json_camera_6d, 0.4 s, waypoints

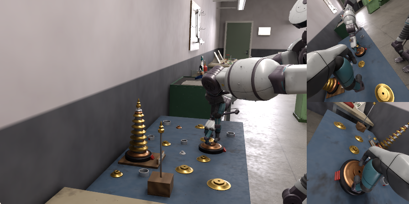R 330 237 1612, -3 98 18, -71 11 -69, 25, tips 25 27 134, 25 90 136, 9 56 79. L 276 104 1242, 0 97 23, -16 23 -96, 28, tips 24 -24 133, 24 -92 135, 9 -54 93. Base. Camera 603, 1 -98 -21
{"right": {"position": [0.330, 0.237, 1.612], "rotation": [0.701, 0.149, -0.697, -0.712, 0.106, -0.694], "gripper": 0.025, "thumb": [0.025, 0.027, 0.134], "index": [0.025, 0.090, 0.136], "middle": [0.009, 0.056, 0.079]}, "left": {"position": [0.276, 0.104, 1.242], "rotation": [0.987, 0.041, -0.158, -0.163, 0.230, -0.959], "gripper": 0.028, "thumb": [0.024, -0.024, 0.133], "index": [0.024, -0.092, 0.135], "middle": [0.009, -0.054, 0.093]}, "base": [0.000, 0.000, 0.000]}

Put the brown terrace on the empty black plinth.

{"right": {"position": [0.331, 0.240, 1.612], "rotation": [0.701, 0.149, -0.697, -0.712, 0.107, -0.694], "gripper": 0.029, "thumb": [0.025, 0.025, 0.134], "index": [0.025, 0.092, 0.136], "middle": [0.009, 0.056, 0.080]}, "left": {"position": [0.275, 0.104, 1.242], "rotation": [0.987, 0.041, -0.158, -0.163, 0.230, -0.959], "gripper": 0.028, "thumb": [0.024, -0.024, 0.133], "index": [0.024, -0.092, 0.135], "middle": [0.009, -0.054, 0.093]}, "base": [0.000, 0.000, 0.000]}
